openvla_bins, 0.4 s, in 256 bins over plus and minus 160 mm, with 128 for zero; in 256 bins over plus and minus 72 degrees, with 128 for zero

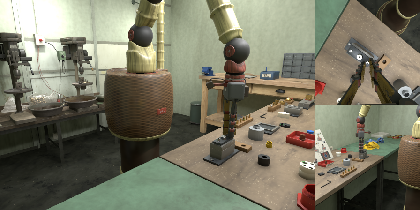R 261 93 750, 1 97 23, 11 -23 97, 14. Base. Camera 1174, -1 -97 -23

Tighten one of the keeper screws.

126 127 132 127 40 107 26 128 128 128
